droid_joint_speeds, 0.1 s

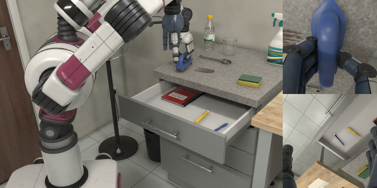R joints 150 12 75 82 -48 -92 -24, 531 -4 1131, 0 0 -100, 0 100 0, 126, tips 0 -75 145, 23 74 147, 0 74 147, -23 74 147. L joints 151 15 -19 74 4 -58 -58, 640 464 932, 0 0 -100, -84 54 0, 4, tips 0 12 144, 23 -11 146, 0 -10 147, -23 -11 147. Torso joints 123. Camera 404 -1100 1518, 0 89 -45, 100 -3 -7

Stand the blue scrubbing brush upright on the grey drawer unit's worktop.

[0.00, 0.00, 0.00, 0.00, 0.00, 0.00, 0.00, 0.00, 0.000, 0.000, 0.000, 0.000, 0.000, 0.000, 0.000, 0.000, 0.000, 0.000, 0.000, 0.000, 0.00, 0.00, 0.00, 0.00, 0.00, 0.00, 0.00, 0.94, 0.000, 0.000, 0.000, 0.000, 0.000, 0.000, 0.000, 0.000, 0.000, 0.000, 0.000, 0.000, 0.000]
